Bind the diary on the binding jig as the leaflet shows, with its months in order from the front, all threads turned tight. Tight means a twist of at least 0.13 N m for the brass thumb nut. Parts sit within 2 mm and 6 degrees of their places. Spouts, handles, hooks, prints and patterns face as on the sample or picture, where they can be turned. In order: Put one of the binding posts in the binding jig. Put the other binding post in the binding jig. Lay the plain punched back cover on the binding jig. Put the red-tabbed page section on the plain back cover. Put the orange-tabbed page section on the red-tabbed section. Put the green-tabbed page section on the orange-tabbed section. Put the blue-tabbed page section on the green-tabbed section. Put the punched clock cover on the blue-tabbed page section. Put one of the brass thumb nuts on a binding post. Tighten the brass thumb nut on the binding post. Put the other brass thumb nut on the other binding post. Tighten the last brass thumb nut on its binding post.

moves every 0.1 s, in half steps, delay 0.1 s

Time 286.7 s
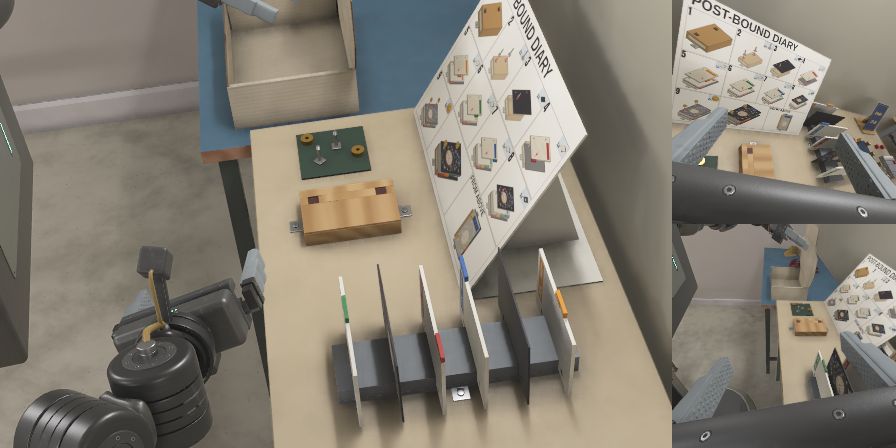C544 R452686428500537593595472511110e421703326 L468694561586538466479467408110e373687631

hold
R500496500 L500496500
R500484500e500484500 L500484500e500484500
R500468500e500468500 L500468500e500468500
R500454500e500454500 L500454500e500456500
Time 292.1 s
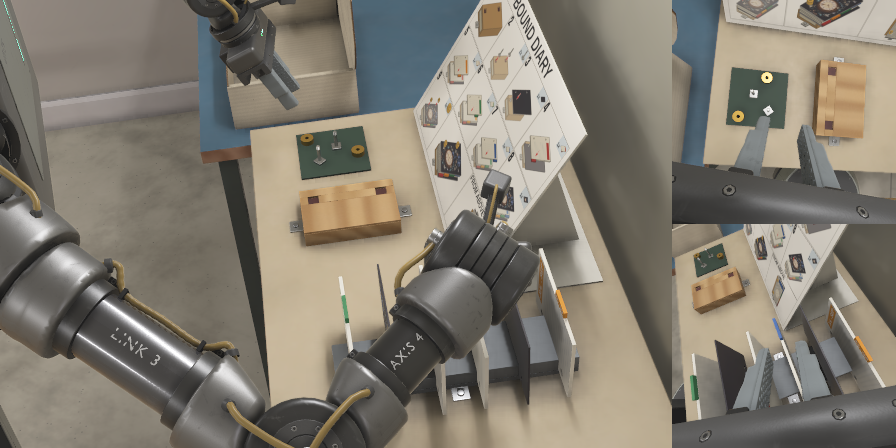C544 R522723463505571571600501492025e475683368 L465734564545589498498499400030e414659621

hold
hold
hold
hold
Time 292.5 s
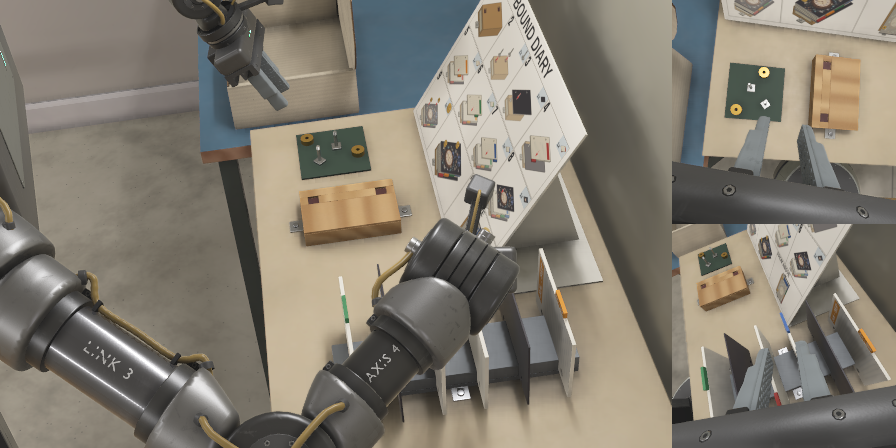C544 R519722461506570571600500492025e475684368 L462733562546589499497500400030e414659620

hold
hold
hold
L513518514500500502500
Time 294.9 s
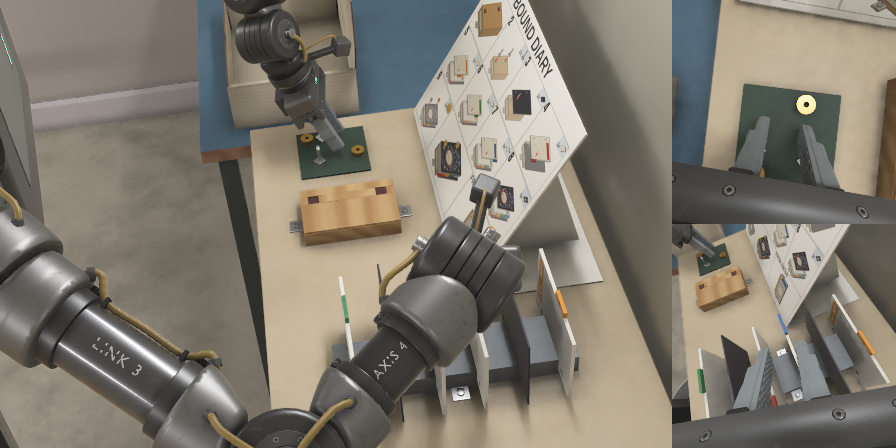C544 R520722461506570571600500492025e475683368 L479768577539592500500500400030e411678617

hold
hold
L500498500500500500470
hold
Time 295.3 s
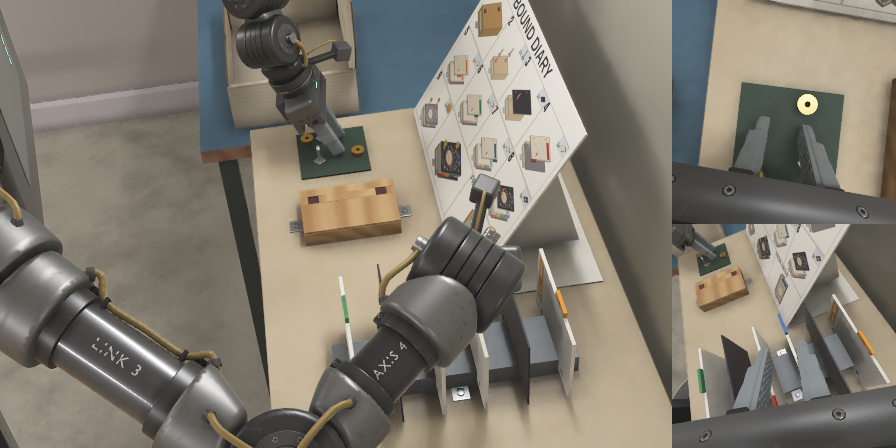C544 R520722461506570571600500492025e475684368 L479769577539592500500500400030e411678617

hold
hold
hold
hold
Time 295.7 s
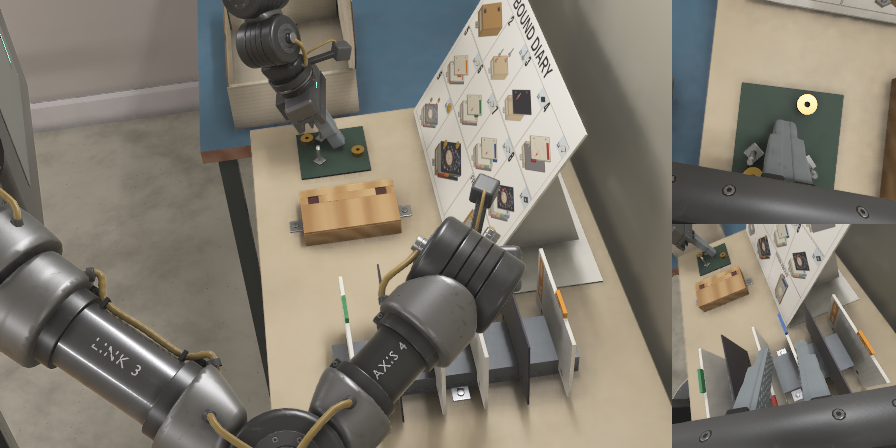C544 R520722461506570571600500492025e475684368 L479769577539592500500500400000e411678617

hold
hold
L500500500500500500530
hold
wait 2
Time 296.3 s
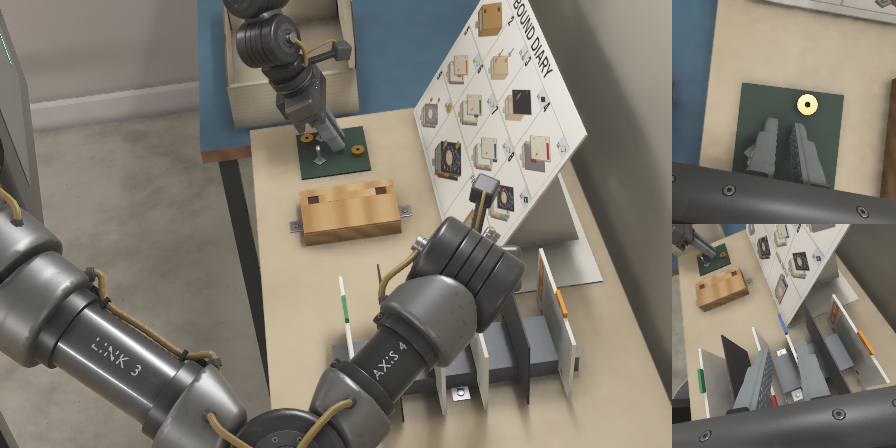C544 R520722461506570571600500492025e475684368 L479769577539592500500500400029e411678617

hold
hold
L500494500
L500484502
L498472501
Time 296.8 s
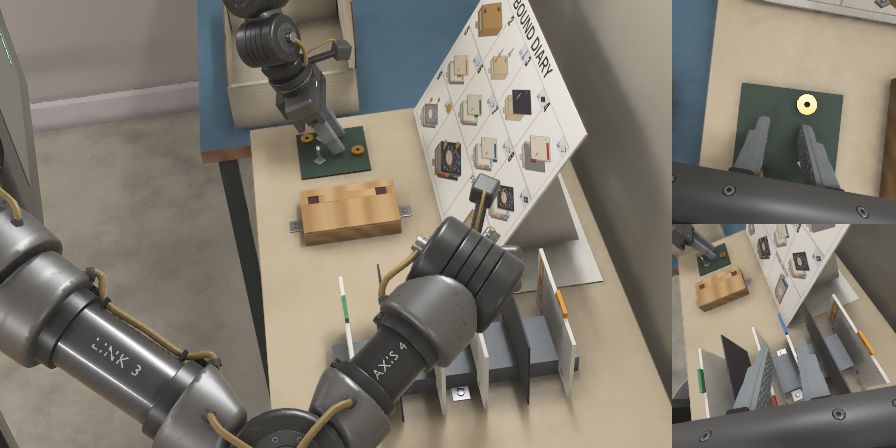C544 R520722461506570571600500492025e475684368 L479768577539592500500500400030e411678617

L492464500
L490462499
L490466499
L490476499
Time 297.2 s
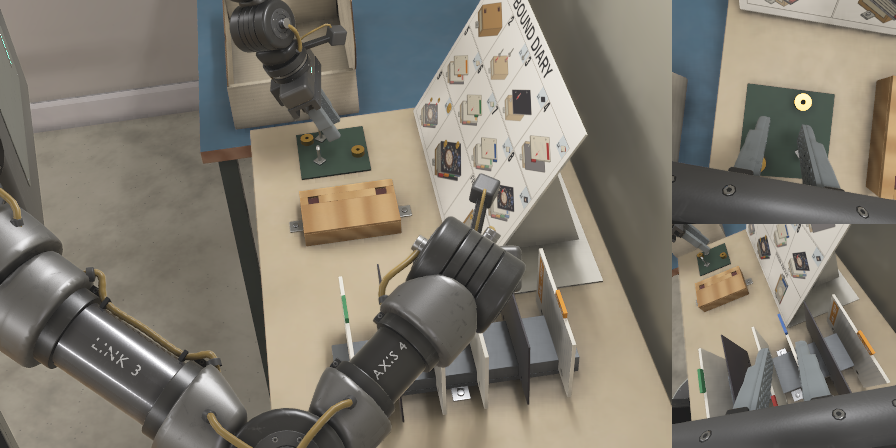C544 R520722461506570571600500492025e475684368 L478761577540592500500500400030e410674619

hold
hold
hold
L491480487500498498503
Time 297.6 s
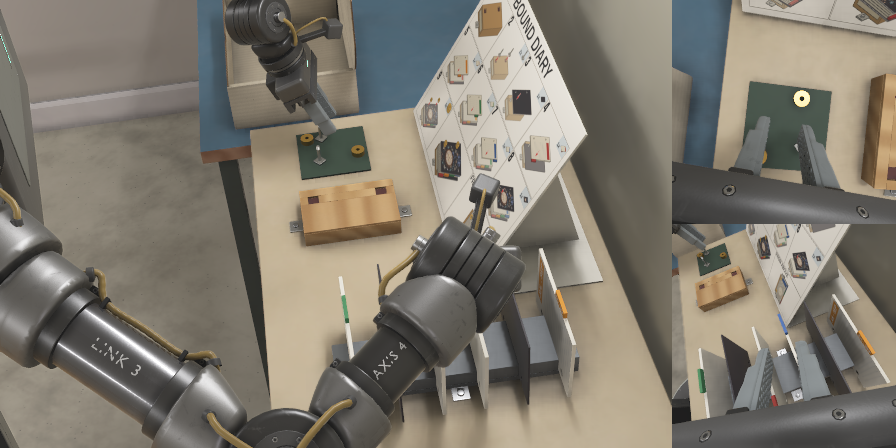C544 R520722461506570571600500492025e475684368 L477759577539592500500500400030e409673620

L480460474
L468442463501496496500
L463438458499494496500
L463432453500492494503
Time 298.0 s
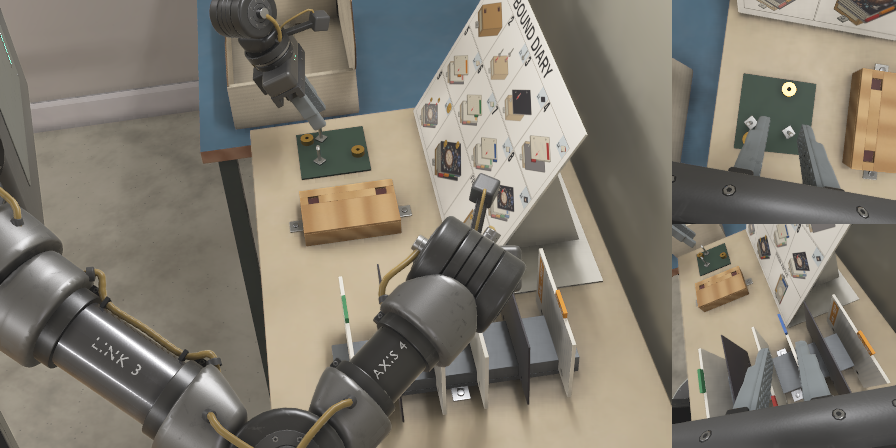C544 R520722461506570571600500492025e475684368 L471749571542591501503500400033e410669621

L464434456501492494500e540460488
L467440460501494496500e550442482
L473450468500496498500e551430480
L484472481e533454484
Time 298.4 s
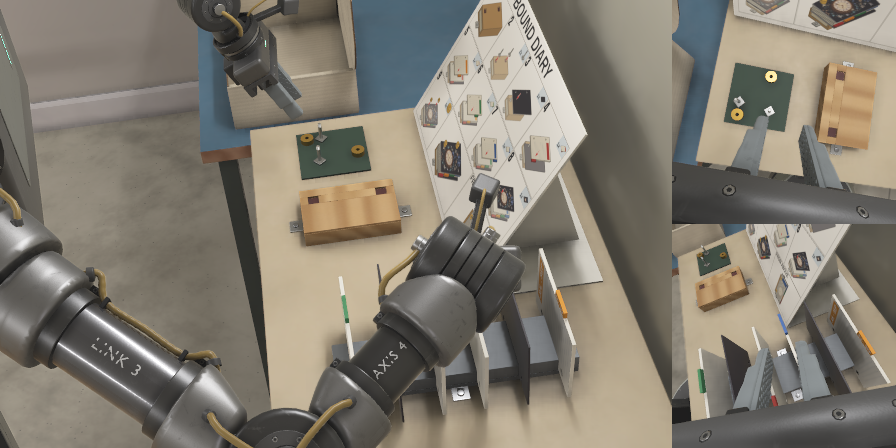C544 R520722461506570571600500492025e475684368 L465737563545589503507500400033e419659618

L494490492500498500500e517478490
L498500500e505494497
Le500500498
hold
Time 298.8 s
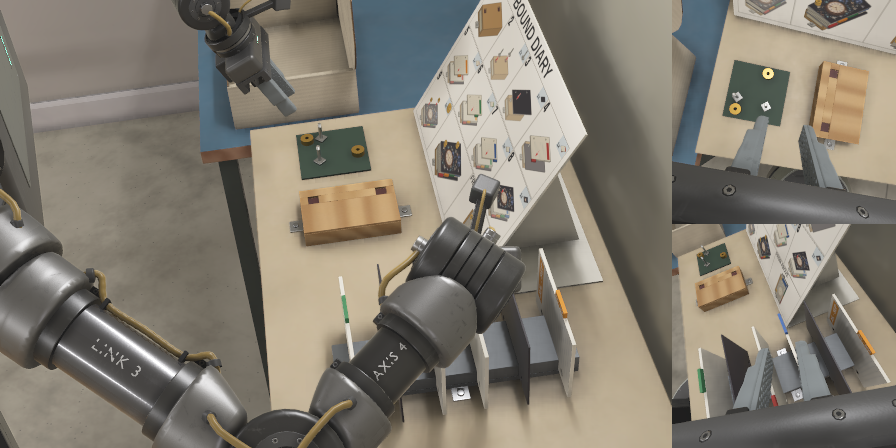C544 R520722461506570571600500492025e475684368 L464735562545589504508500400033e421656617

hold
L505516505500494502497
L510536511499488504500
L516556519499480506500
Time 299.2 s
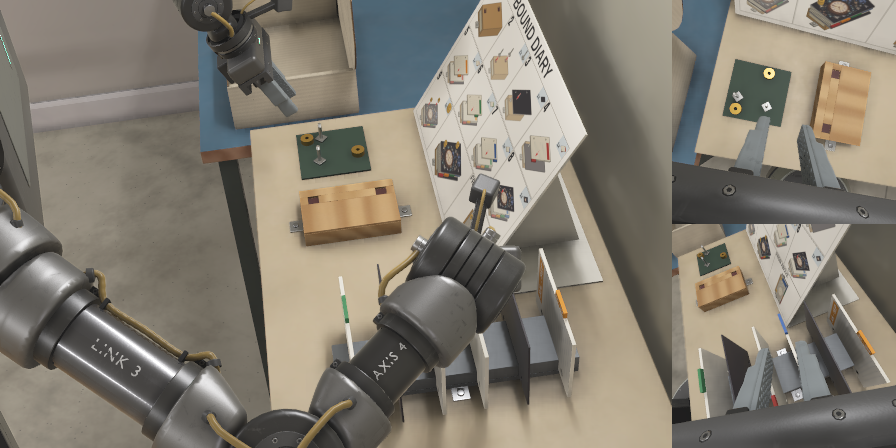C544 R520722461506570571600500492025e475684368 L465738563544590505512500401030e421658616

L517562521499474506500
L519564521499472506500
L518562519499472506500
L516556519499476504500
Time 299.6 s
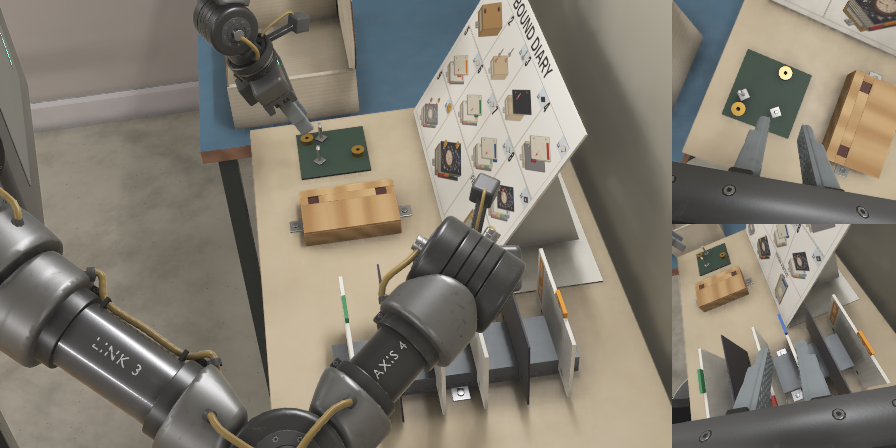C544 R520722461506570571600500492025e475684368 L469750567539591511528499404030e422664614

L512546516499482504500
L508528508
hold
hold
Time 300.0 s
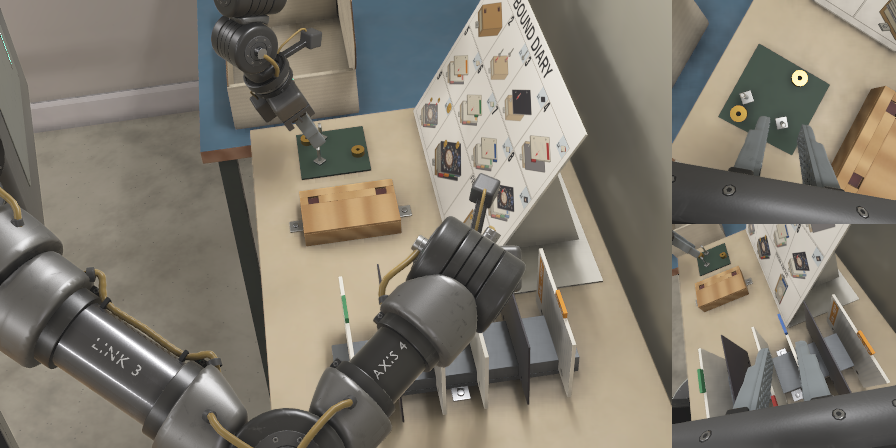C544 R520722461506570571600500492025e475684368 L471758569535592514538500408030e423670612

L498498500
hold
L502508500
L506522501e504506493
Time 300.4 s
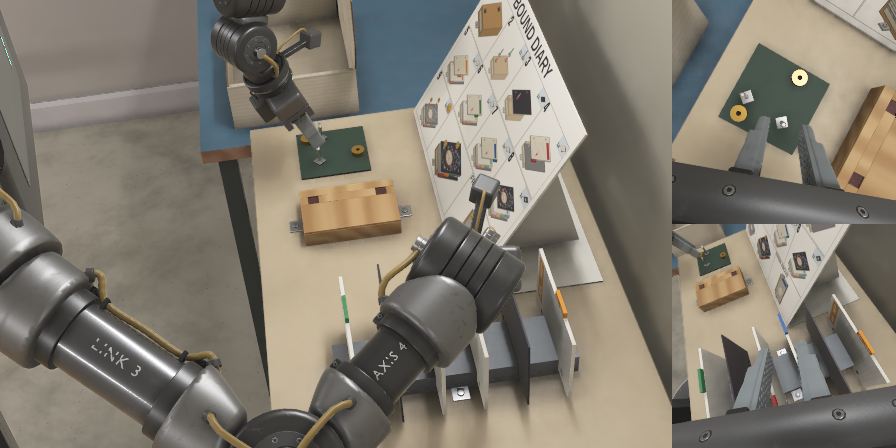C544 R520722461506570571600500492025e475684368 L471758569536592514538500408030e423670612

L508532502e502514490
L508534502
L504532499500500500500
L502524500
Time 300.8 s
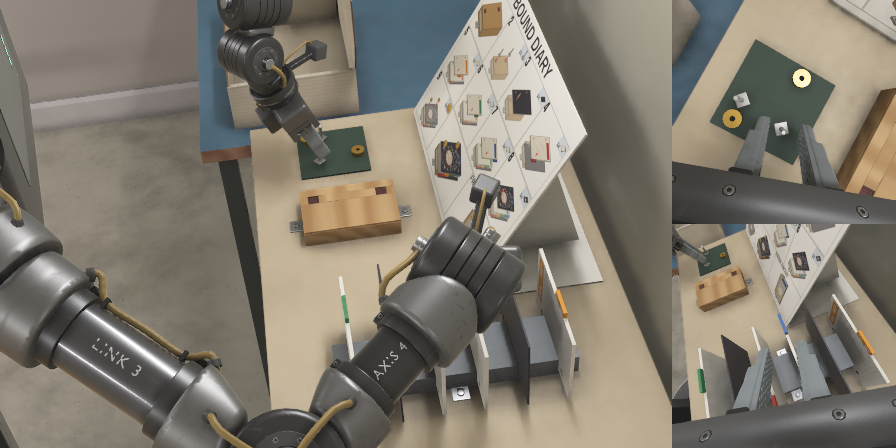C544 R520722461506570571600500492025e475684368 L472765569535592514538500408030e423674610

L502516500
L500508500
L500504498
hold
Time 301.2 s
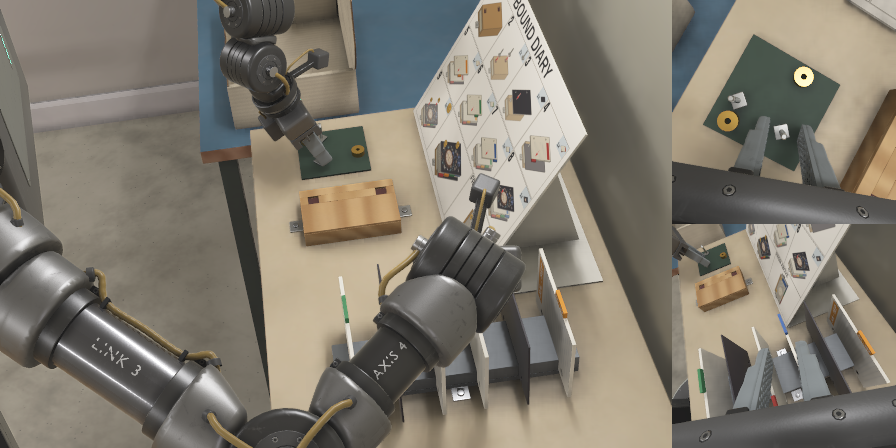C544 R520722461506570571600500492025e475684368 L472767569535592515538500408030e423675610

hold
L498500500500500500470
hold
hold
hold
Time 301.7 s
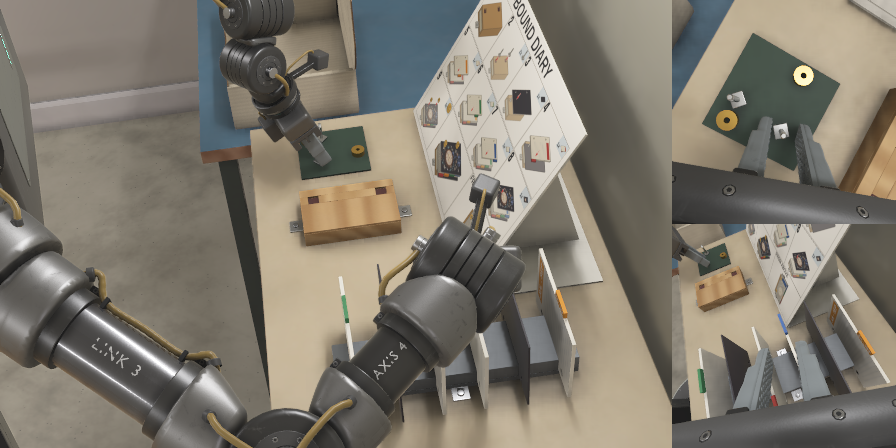C544 R520722461506570571600500492025e475684368 L472767569535592515538500408011e423675610

hold
hold
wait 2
L500490500
L502478499
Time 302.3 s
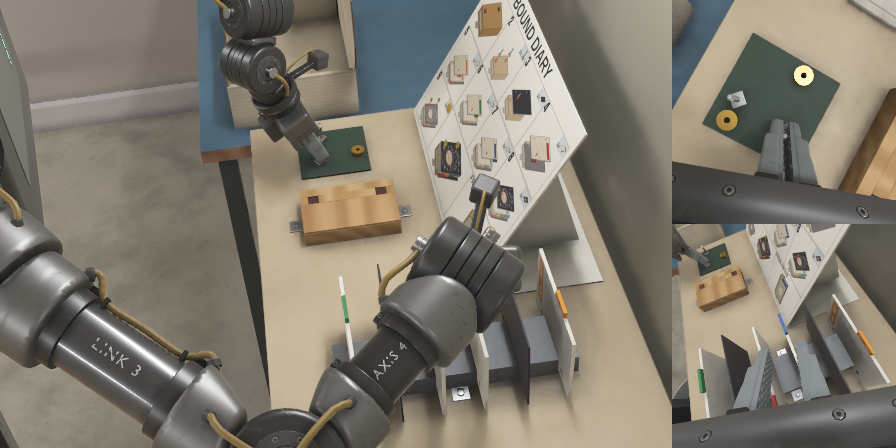C544 R520722461506570571600500492025e475684368 L472767569535592515538500408004e423675610

L509474490500508500500
L516478477500518500500
L525480465500526500500
L529482458500532500500
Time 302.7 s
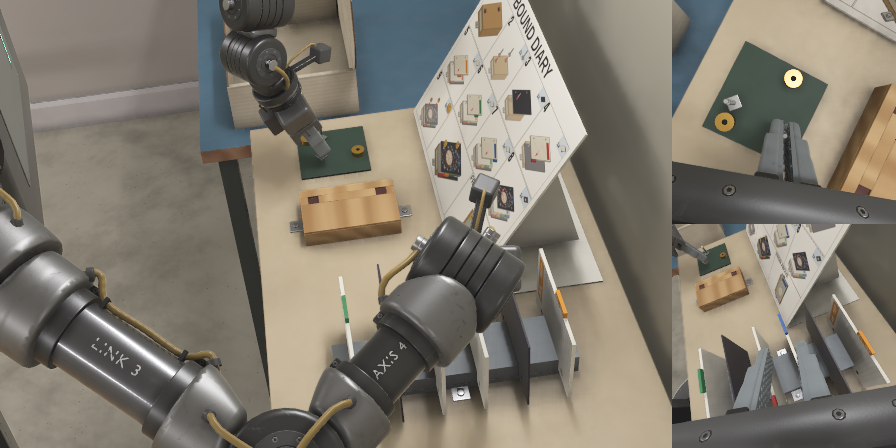C544 R520722461506570571600500492025e475684368 L475763566536592512531500405004e425672609

L534484455500536500500
L535486451500538500500
L536488449500538500500
L536490449500538500500
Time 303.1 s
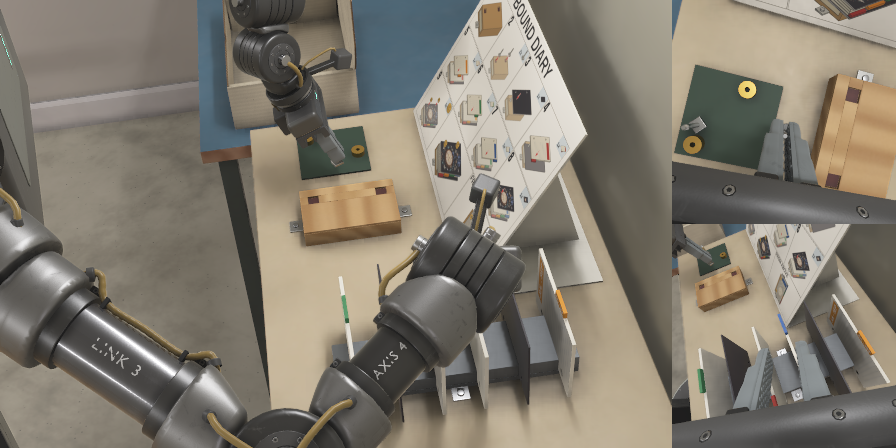C544 R520722461506570571600500492025e475684368 L481760558538593504509500400004e428671607

L533492451500538500500
L532494455498536500500e521490481
L526496461498530500500
L520496470500524500500
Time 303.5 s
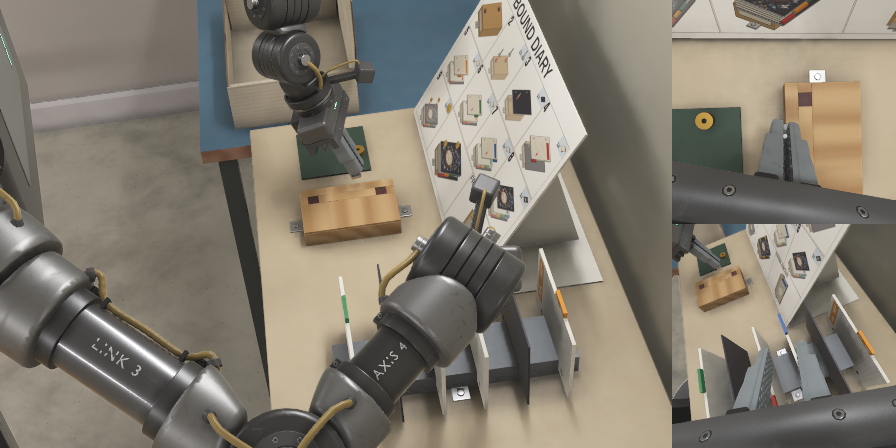C544 R520722461506570571600500492025e475684368 L488758548537593494483500401004e433670603

L511498482500514500500
hold
L500500500
hold
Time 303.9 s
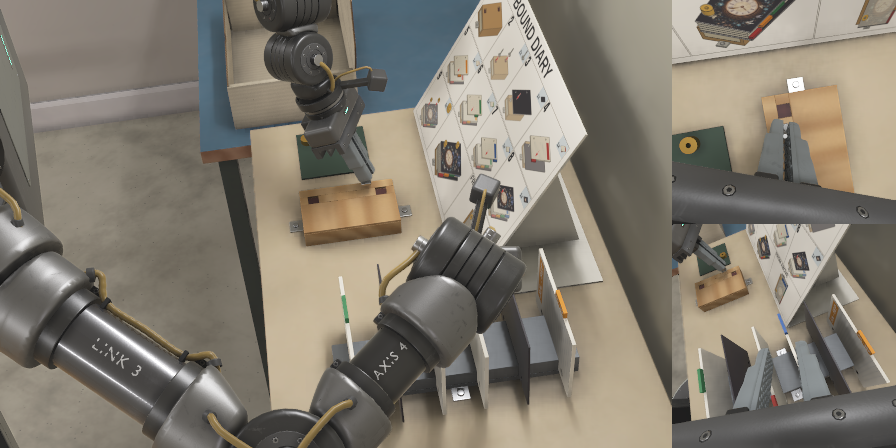C544 R520722461506570571600500492025e475684368 L491758544536593489472500404004e435669600

hold
L509502498
L518502494
L522504493
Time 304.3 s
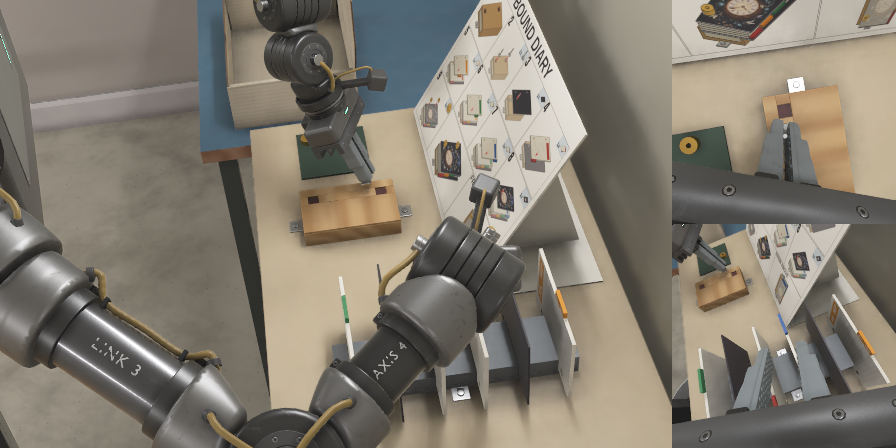C544 R520722461506570571600500492025e475684368 L492758544536593489472500404004e436669599

L522506493
L517508496
L509508498
L502508499
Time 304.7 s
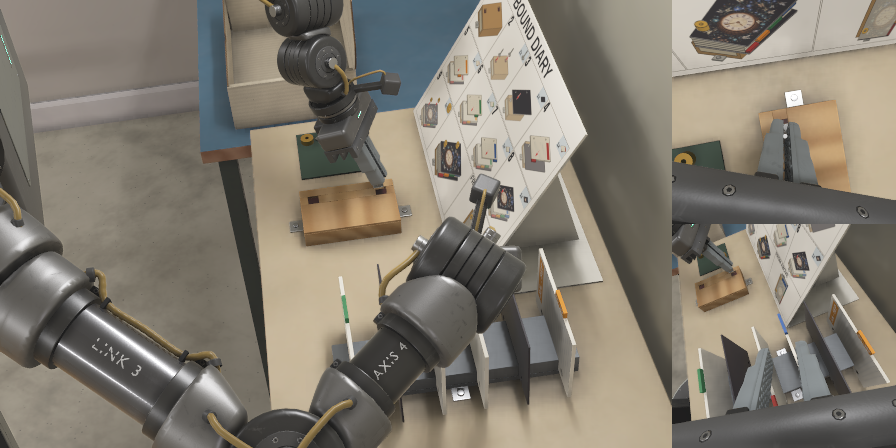C544 R520722461506570571600500492025e475684368 L496760543536593489472500404004e438670597

L500508500
L500508500
L500508502
L500508500
